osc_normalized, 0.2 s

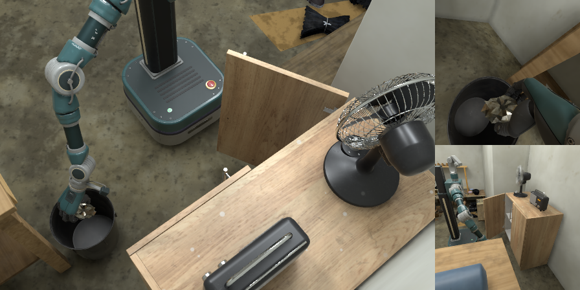R 336 -643 352, -4 6 -100, 33 -94 -7, 56, tips 16 7 124, 21 78 125, 4 77 125, -13 75 122, -28 74 109. Camera 1000 -625 1973, -32 30 -90, 61 79 5

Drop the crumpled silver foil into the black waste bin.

[0.000, 0.000, 0.000, 0.000, 0.000, 0.000, 0.14, -0.003, -0.018, 0.000, 0.000, 0.000, 0.000, 0.000, 0.007, 0.004, 0.000, 0.000, 0.000, 0.000, 0.000, 0.000]
